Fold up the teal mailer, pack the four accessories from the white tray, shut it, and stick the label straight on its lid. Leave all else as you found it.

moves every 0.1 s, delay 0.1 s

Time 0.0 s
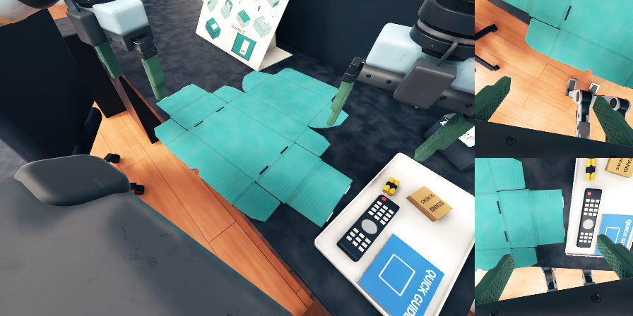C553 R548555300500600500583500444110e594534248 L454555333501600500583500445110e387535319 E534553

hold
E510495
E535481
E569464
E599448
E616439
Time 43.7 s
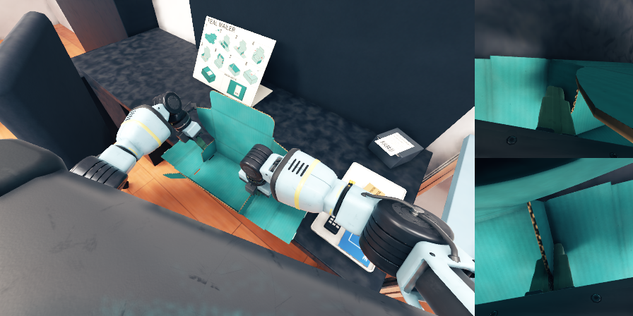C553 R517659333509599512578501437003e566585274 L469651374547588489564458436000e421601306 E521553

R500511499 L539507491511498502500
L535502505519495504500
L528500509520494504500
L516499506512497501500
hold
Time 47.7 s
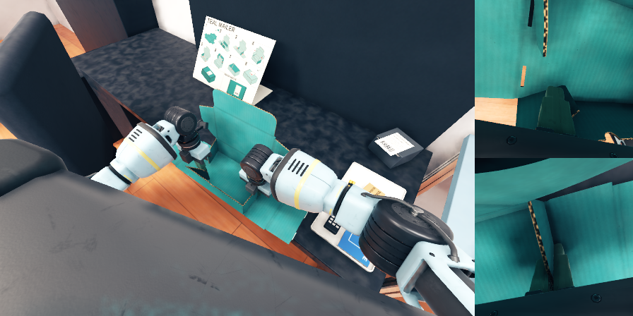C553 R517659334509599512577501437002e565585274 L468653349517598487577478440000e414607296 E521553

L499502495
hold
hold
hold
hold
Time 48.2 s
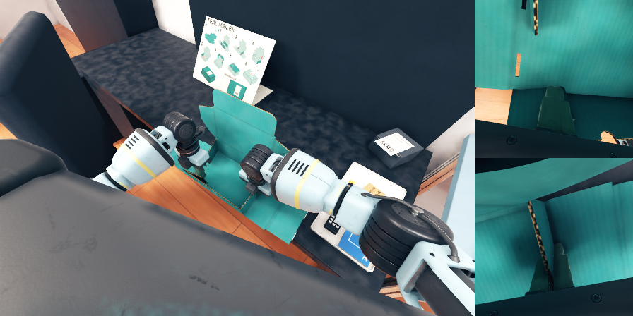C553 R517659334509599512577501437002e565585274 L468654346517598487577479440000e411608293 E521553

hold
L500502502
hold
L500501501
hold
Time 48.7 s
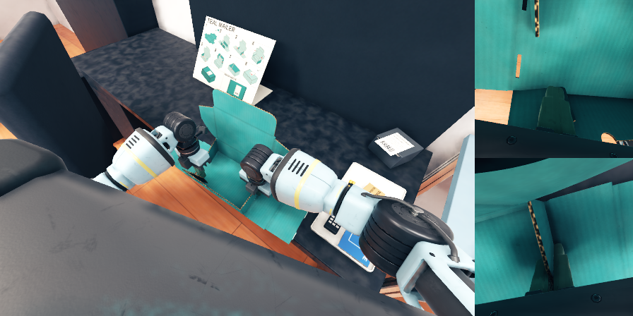C553 R517659334509599512577501437002e565585274 L468654346517598487577479440000e411608293 E521553

hold
hold
L500493511499498499500
L500484522497497497500
L498477525497498496500
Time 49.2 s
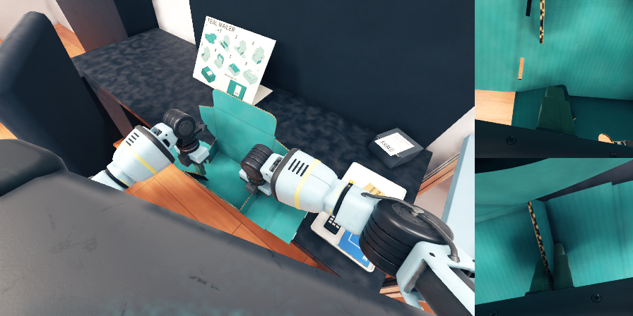C553 R518659334509599512577501437002e565585274 L468651349518597487578477442000e412608294 E521553

L495473522497500497500
L492469518498500497500e495481518
L491469512500500497500e483478515
L487482492506499498500e466487495
L485496471512498499500e454500471
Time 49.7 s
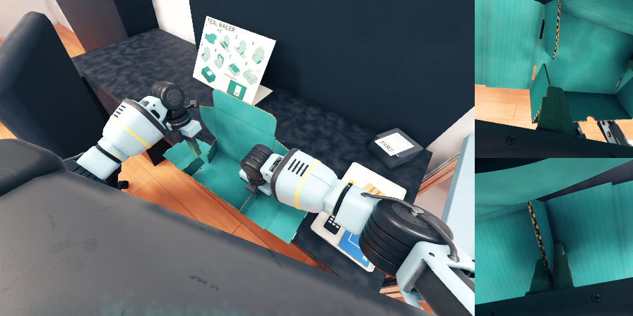C553 R517659334509599512577501437002e565585274 L464636358524596486577472443000e410599304 E521553

L483502461515498499500
L483502460516498499500
L487509464517498499500
L492518471517497499500
L501529486516497499500
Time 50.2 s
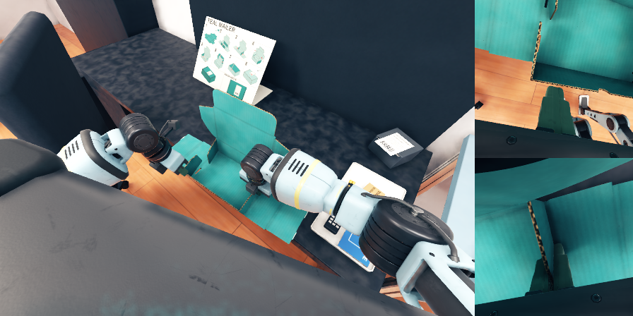C553 R518659334509599512577501437002e565585274 L456638338525595516579489440000e386598283 E521553

L510537501515498499500
L515525513510499500500
L515506519
L512497518501500500500
L508499511
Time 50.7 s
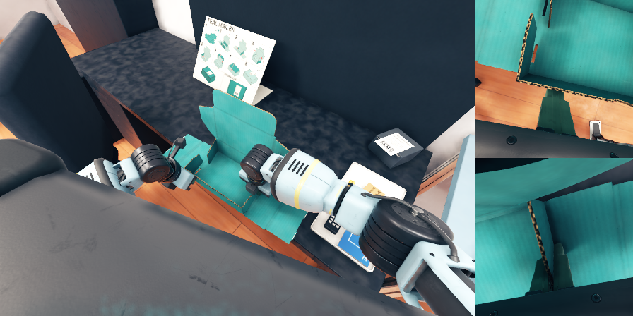C553 R518659334509599512577501437002e565585274 L462649341525591534581500441000e387604274 E521553

L503501506
hold
hold
L501500502
Le509511492
Le518520483
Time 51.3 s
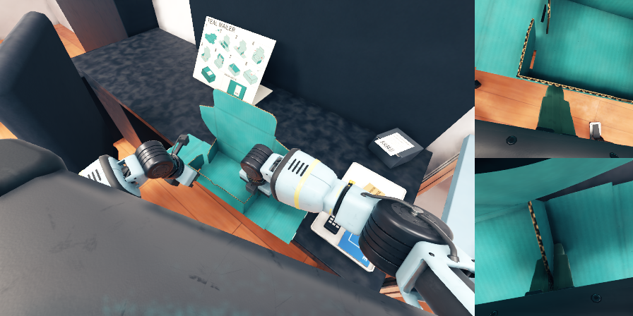C553 R518659334509599512577501437002e565585274 L463649343525591534581500441000e389605276 E521553

L501501502e523523480
Le526522480
Le528521481
L500501502e530520481
Le532518482
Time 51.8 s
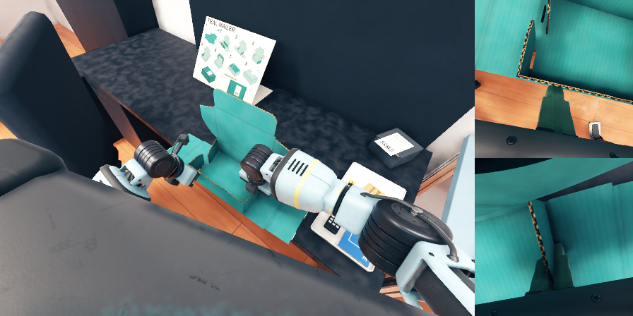C553 R518659334509599512577501436002e565585274 L463649343525591534580500441000e401616266 E521553

L500501502e534516483
Le535514485
L501501502e536512486
Le538510487
L500500502501499500500e538508488
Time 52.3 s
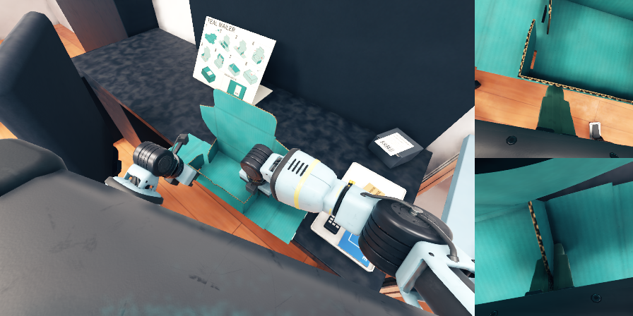C553 R518660334509599512577501436002e565585274 L463649343525591533580500440000e419624258 E521553

L500501502e529505492
Le514502497
L501501501
L501501501
hold
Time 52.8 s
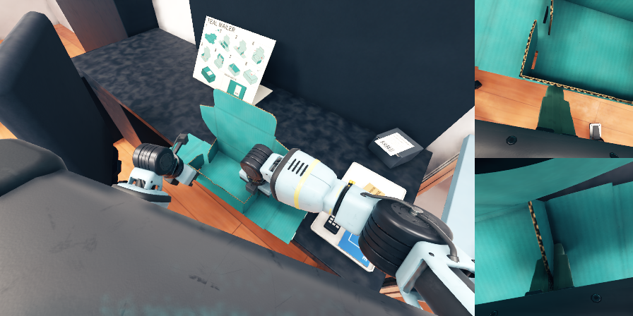C553 R518659334509599512577501437002e565585274 L463649343525591534581500441000e431627254 E521553

hold
R501513497 L496501495
R501516497 L489501487
R501518497 L474502488503500498500
L460503499508500494500
L452504511512501491500e474495477
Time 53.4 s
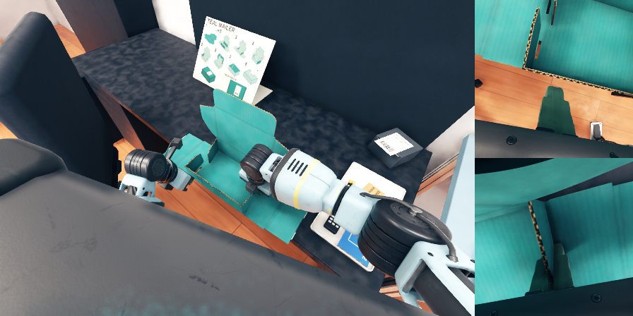C553 R517660334509599512577501437003e565585275 L457649339526590536581500441000e427627249 E521553

L452505521513501490500e477495485
L458513528514500489500e483496495
L468523533514500489500e490498503
L478533535514500490500e498500510
L488539536515499490500
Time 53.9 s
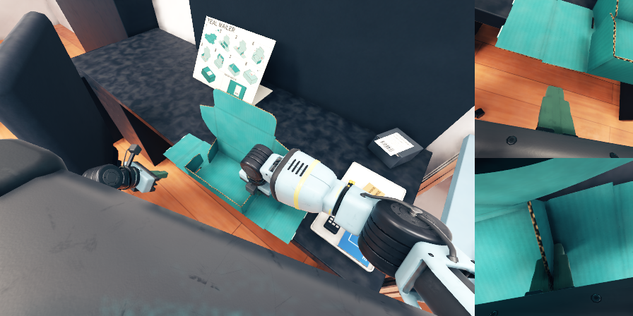C553 R517660334509599512577501436003e565585275 L434655350542572556580499440000e416624243 E521553

L503538535513499491500
L517533536510500492500
L524522533507500495500
L523509527
L513490520498500498500
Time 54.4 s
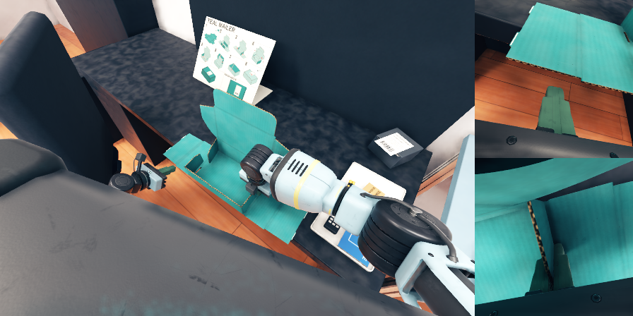C553 R517660334509599512577501436002e565586274 L436672368552550569580500440000e421625256 E521553

L500471513494500495500e495497511
L495462507491501493500e489496508
L496460504490501492500e487496509
L499462501489501492500e488496509
L503463498488501492500
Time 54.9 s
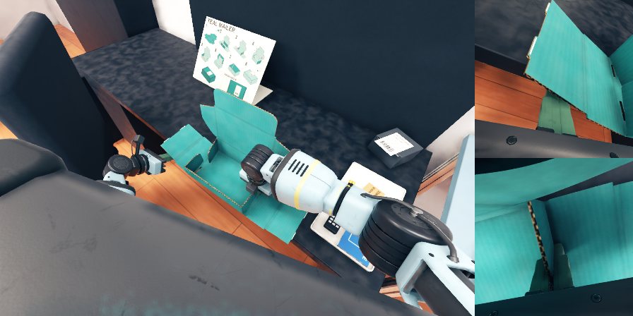C553 R518660334508599512577501437002e565586274 L437657374557552564579486441000e418624263 E521553

L508465495487502493500
L513466492486503493500
L517469489485504495500
L521472487485505497500
L525477484485506499500
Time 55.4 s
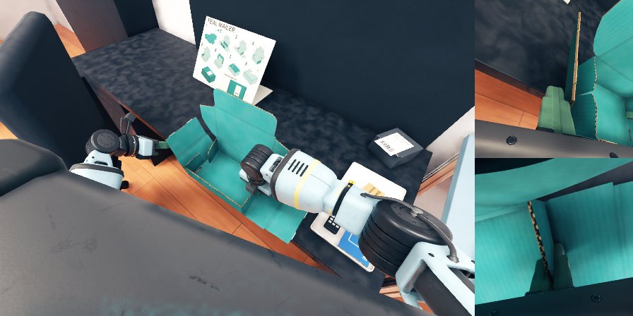C553 R517660334509599512577501437002e565586274 L442637370565559548574462445000e413621268 E521553

L527482481484507502500
L516491490487507503500
L498501505490506502500
L487508514492504500500
L484510517493504500500e498489522
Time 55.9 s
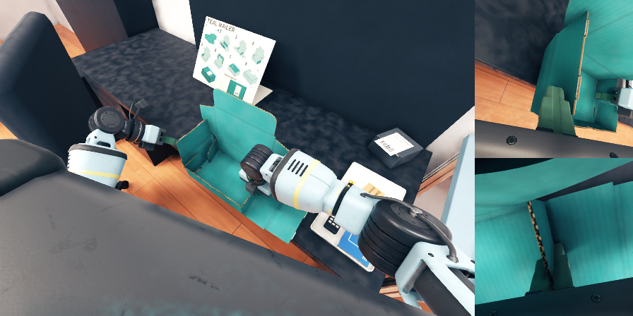C553 R517660334509599512577501437002e565586275 L450630364567570524570450449000e410617278 E521553

L487510514494503500500
L490509511496502500500
L493506507
hold
hold
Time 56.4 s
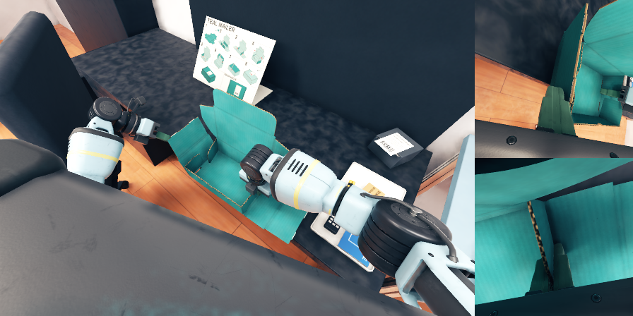C553 R517660334509599512577501437002e565585274 L444634370569571515567445450000e409612286 E521553

L500502501
hold
hold
L501503502
hold
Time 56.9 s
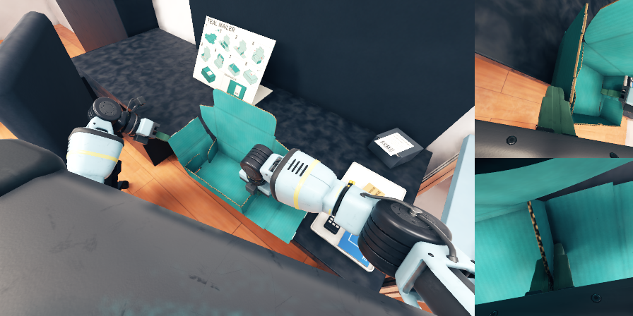C553 R517660334509599512577501437002e565585274 L444634370569571515567446450000e409612286 E521553

hold
L501501503499501500500
L504501509496503502500
L508502517493505504500
L513503523490508506500
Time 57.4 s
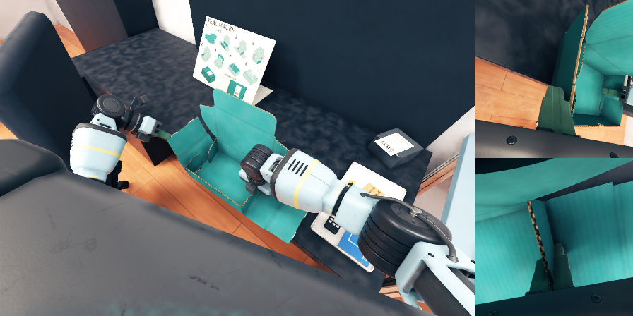C553 R518660334509599512577501437002e565586275 L445634372568573510567445450000e410611289 E521553

L517503526488510507500
L519499522490509509500
L521495515493508512500
L524491504497506514500
L527488493502504515500
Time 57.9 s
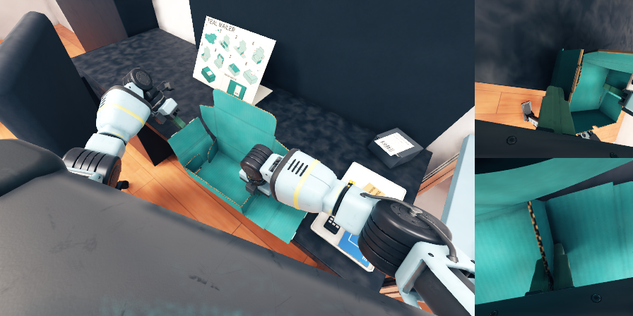C553 R517660334509599512577501437002e565585274 L455633382554583487568448449000e420595311 E521553

L528490485506502516500
L528493482507501516500
L519497488505501510500e502507494
L508500496
L501501501500500500500
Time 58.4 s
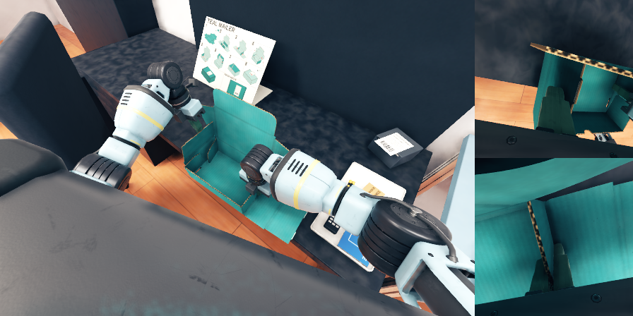C553 R517660334509599512577501437002e565586275 L467628375531595494577471442000e424599309 E521553

hold
L500501502499500500510
L501503501499500499509
L502505500499500499523
L504506499498500498500
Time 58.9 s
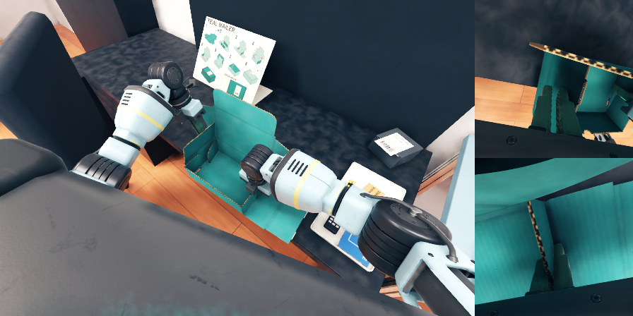C553 R517660334509599512577501437002e565586274 L468629375532595493576470443010e424599309 E521553

L505506498497500497520
L506507498497500497500
L506507497497500496516
L505510498497500495500
L505514498496500495515
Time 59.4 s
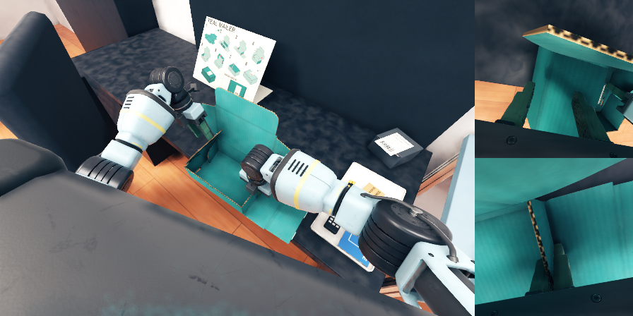C553 R518660334508599512577501437002e565586274 L470632373537592489574463444052e425600308 E521553

L505518497495500495500
L506518497496500495500
L506520497
L507522496501500501493
L506520497506499506500
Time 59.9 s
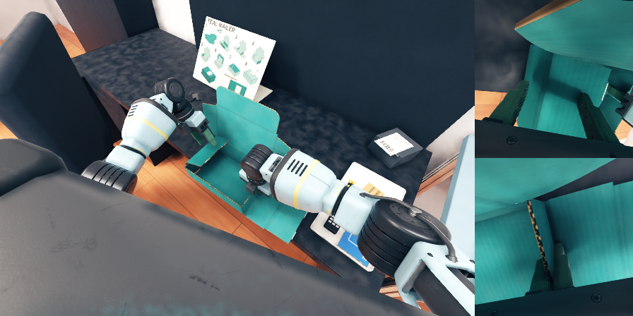C553 R517660334509599512577501437003e565586275 L473640371544588484571455446066e427602307 E521553

L504518498511498509493
L503517499514498510500
L502518501515498510496
L501519503515498509500
L500521503514499508497
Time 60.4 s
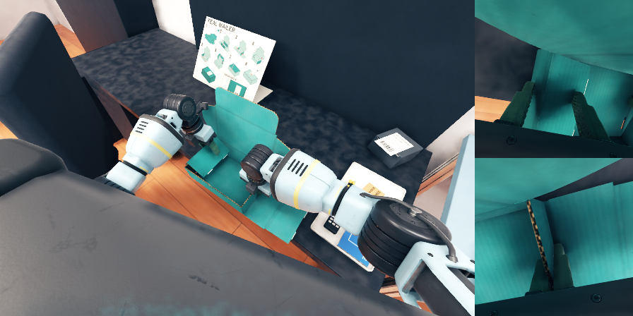C553 R518660334509599512578501437003e565586275 L475648370530595506578479441052e425608300 E521553

L500524503514499507500
R501516497 L499525504514499506500
R501513497 L495520506510499504500
R501509497 L491516509505500502490
R500504498 L488513511504500500477
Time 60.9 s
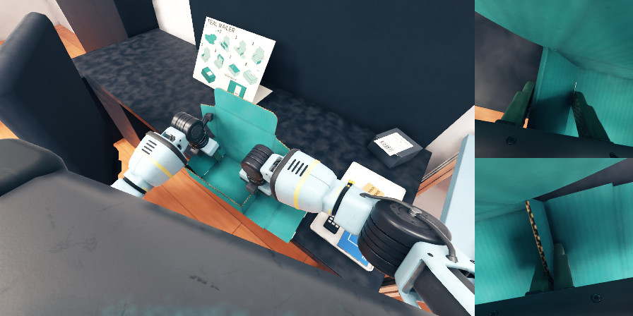C553 R518660334508599512578501438002e565586275 L475655371523593527579498439048e422613292 E521553

R501500499e503497502 L487511513506499498490
R503499500 L487511510505498499490
R505500500 L489511507503498501490
L491510504501498503490
L491509504500499503490
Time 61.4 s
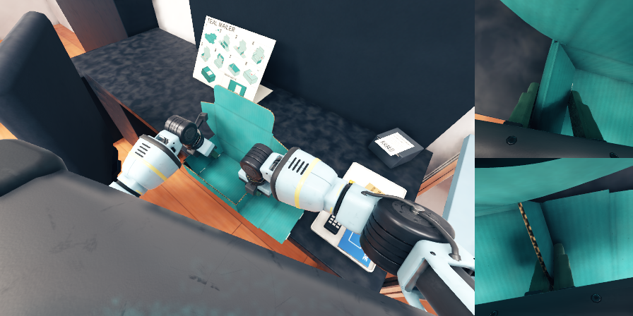C553 R516659333507599511580500439003e565584275 L473655374528590533579498439040e420614289 E521553

L492509503500499503490
L492508503501499503490
L493507502501499503490
L493507502500498502490
L494507502500498502490
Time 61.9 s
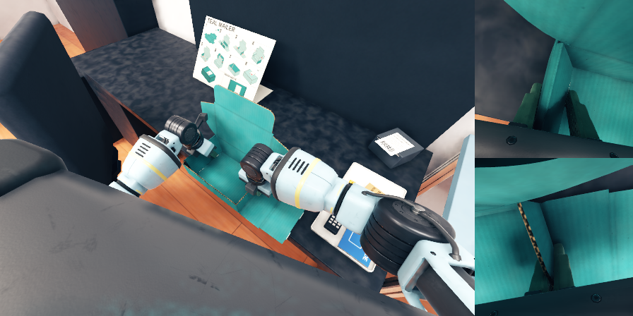C553 R517659333507599511579501439003e566584274 L473656374527590533579498439033e420613289 E521553

L495507501500499502490
L495506501500499502490
L495506501500499502490
L496506500501499502490
L496506500501499502490
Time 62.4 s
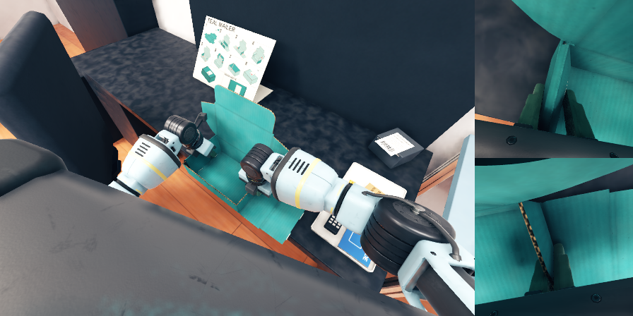C553 R517659333507599511579501439003e566584274 L472656374527590533579498439026e420613289 E521553

L496506500500499502490
L496505501500499502490
L496505501500499502490
L496504500500499502490
L497504500500499502491
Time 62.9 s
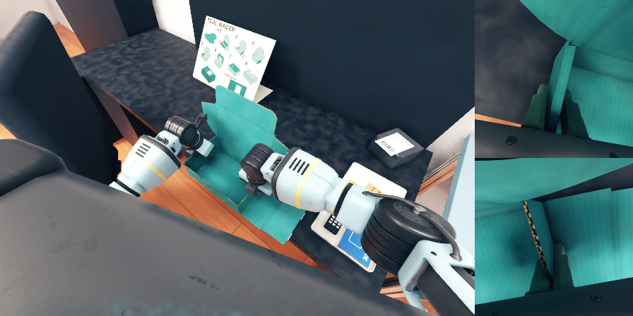C553 R517659333508599511579501439003e566584274 L472657374527591533579499439016e420613289 E521553

hold
hold
hold
hold
hold
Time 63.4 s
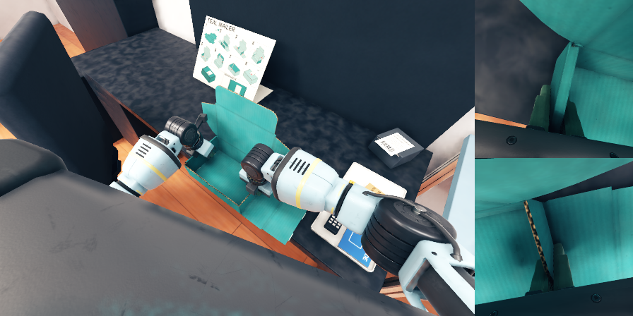C553 R517659333508599511579501438002e566584274 L472657374526591533579500439011e420613289 E521553

hold
hold
hold
hold
L498502500500499500496
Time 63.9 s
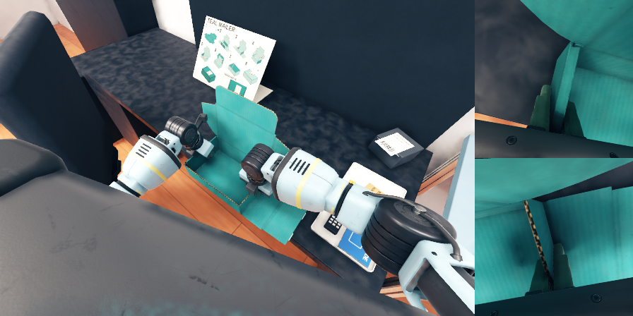C553 R517659333508599511579501438002e566584274 L472657374526591533579500439010e420613289 E521553

L499502500500499500508
hold
hold
hold
hold
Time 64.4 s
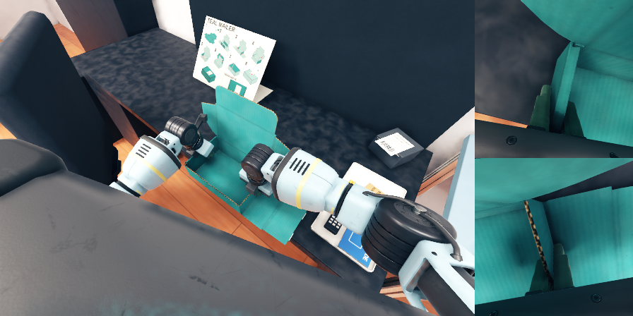C553 R517659333508599511579501438002e566584274 L472657374526591534580500439010e420614289 E521553

hold
hold
hold
L498506501500500500500
L498509502
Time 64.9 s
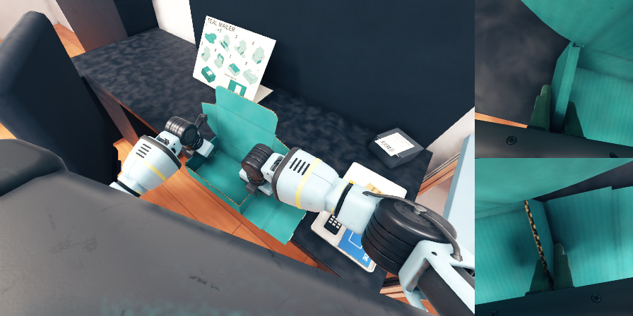C553 R517659333508599511579501438002e566584274 L472657374526591534580500439010e420614289 E521553

L498512503499501501500
L498515503
L497517504
L497519504500500500500
L497519504500500500500
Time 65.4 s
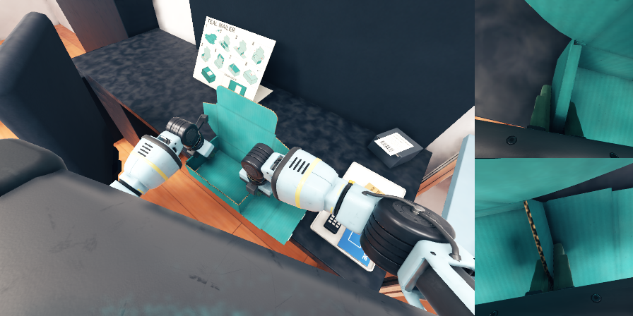C553 R517659333507599510579500438002e566585275 L472659376526591533578500438010e420613291 E521553

hold
hold
hold
hold
hold
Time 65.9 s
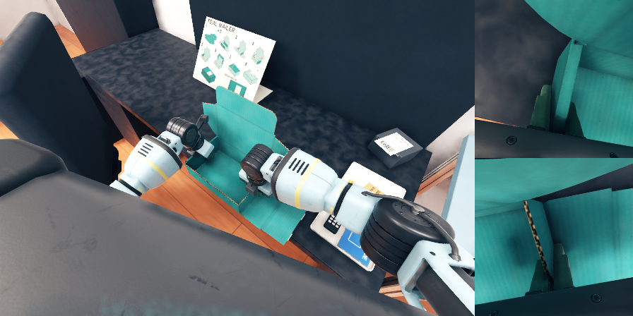C553 R517659333508599511579500438002e565585275 L472659376526591532578500438010e420613291 E521553

hold
hold
hold
hold
hold
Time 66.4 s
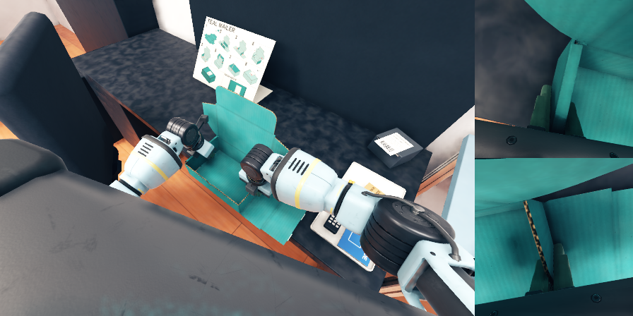C553 R517659333508599511579500438002e565585275 L472659376526591532578500438010e420613291 E521553

hold
hold
hold
hold
hold
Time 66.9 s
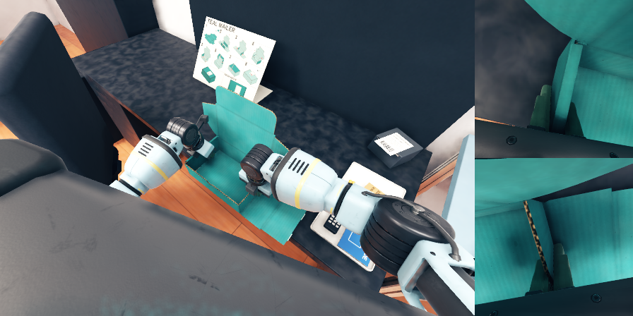C553 R517659333508599511579500439002e565585275 L472659376525591532578500438010e420613291 E521553

hold
hold
hold
L498518504501501499505
L499519505
L499520505501501499500
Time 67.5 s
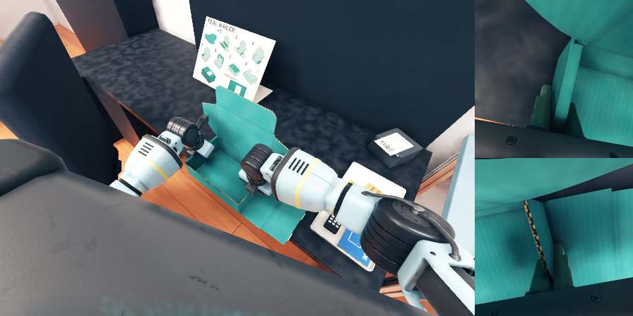C553 R517659333508599511579500439002e565585275 L472659376525591532578500438010e421613292 E521553

L499520504501501499500
hold
hold
hold
L499511504
L499503504501501499540
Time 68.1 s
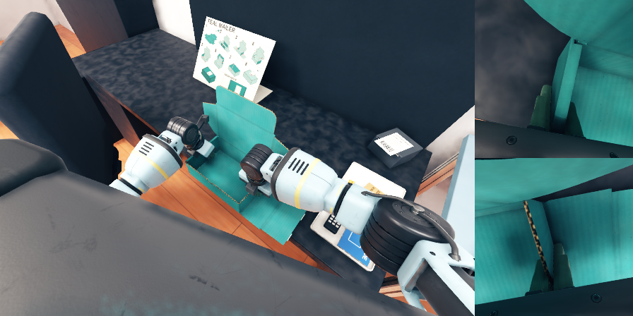C553 R517659333508599511579500439002e565585275 L472659376526591532578500437010e421613292 E521553

L499501504501501499540
L499502503501500498540
L498503501501500498540
L498504500500501499530
L498504500
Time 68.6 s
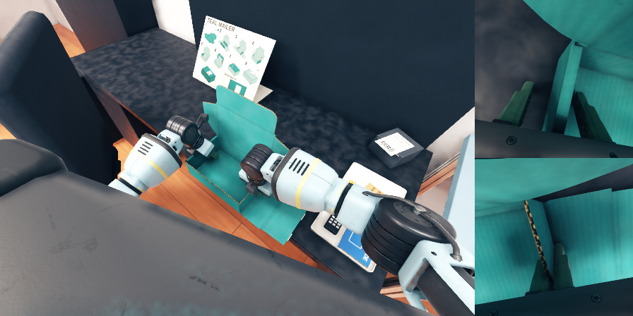C553 R517659333508599511579500438002e566584274 L472658376526591532578500437061e420613291 E521553

hold
hold
L499504500500500500500
L501503498497500504500
L504502495494500508500
L507501494492500509500
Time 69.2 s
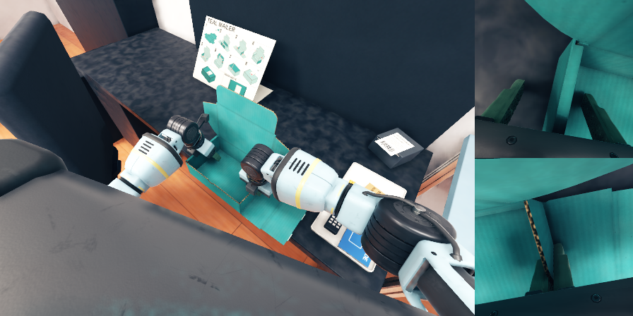C553 R518659333508599511578500438002e566584274 L472659376524592530577501437077e421612292 E521553

L507499494491500510500
L506499494491500510500
L506500495492500509500
L504504496495500506500
L501508498
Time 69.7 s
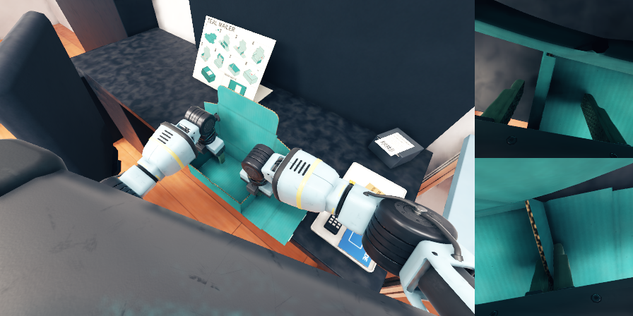C553 R518659333508599511578501437002e566585274 L476658372507599515577504437077e430608299 E521553

L500511499
L500511500
L500513500
L500516500
L500517500
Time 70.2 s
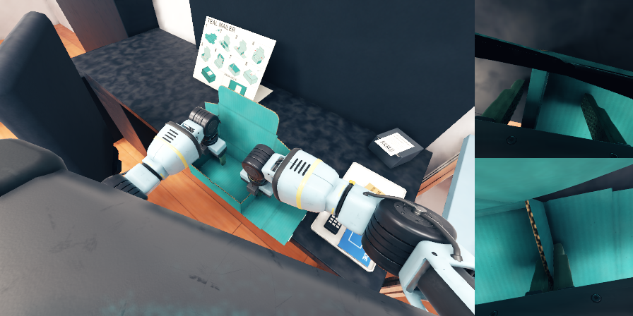C553 R518660333508599511578501438002e566585275 L476661373506599513577504436076e432608301 E521553

hold
hold
R499498501500500499518
R499496501
R500496501
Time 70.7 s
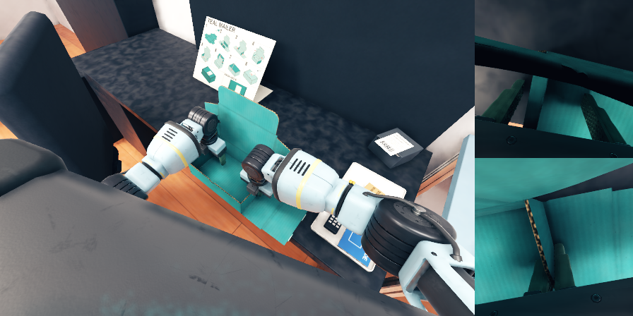C553 R518659333508599511578500438012e566585275 L476661373507599511577502436076e432608301 E521553

R501497502
R500493502
R499485501
R498475499
R497469498
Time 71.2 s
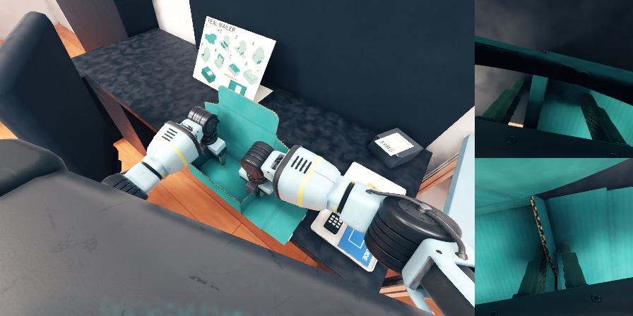C553 R517655333509599511578500438020e568583276 L476661373507599511577501436076e432608301 E521553

R497466498e509484506
R498467495e510484505
R500474478502501498500e519492499
R503484459505501495500e525499494
R505493451511500491500
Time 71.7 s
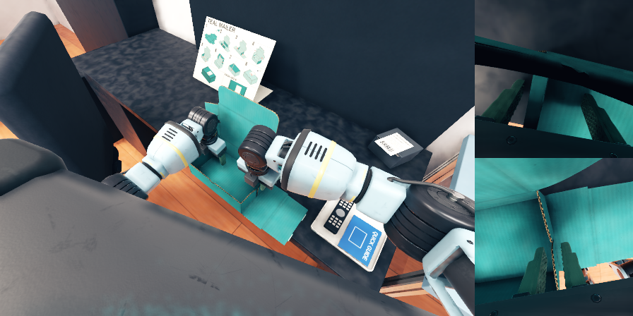C553 R516637327510599513578500437020e575577277 L476661373508599511577501436076e432608301 E521553

R504502451516500487480
R501517456518501484500
R498529463518501484500e476519497
R495539471518500484500e467524495
R495545478518500484500e460529491
